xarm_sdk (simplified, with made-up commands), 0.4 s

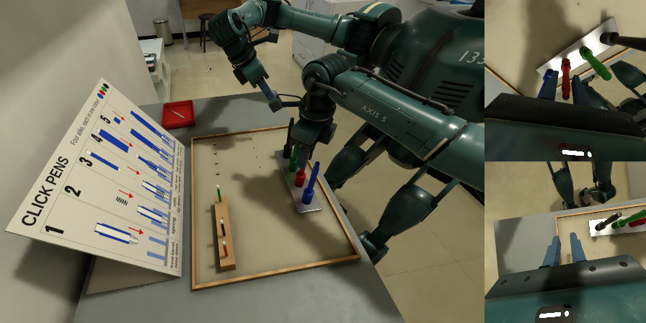R 376 -260 181, -51 15 -85, 29 96 0, 20. L 420 -43 117, 0 0 -100, -93 -37 0, 27. Base. Camera 737 210 503, -34 -61 -72, -85 52 -3
right.set_servo_cartesian([375.6, -259.7, 180.9, -179.7, -32.1, 163.1])
right.set_gripper_position(153)
left.set_servo_cartesian([420.5, -43.2, 116.7, -179.8, -0.1, -68.5])
left.set_gripper_position(206)
base.move(0.0, 0.0, 0.0)

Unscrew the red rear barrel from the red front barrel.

right.set_servo_cartesian([375.5, -259.7, 180.9, -179.7, -32.1, 163.1])
left.set_servo_cartesian([419.9, -43.5, 108.6, -179.8, -0.1, -69.3])
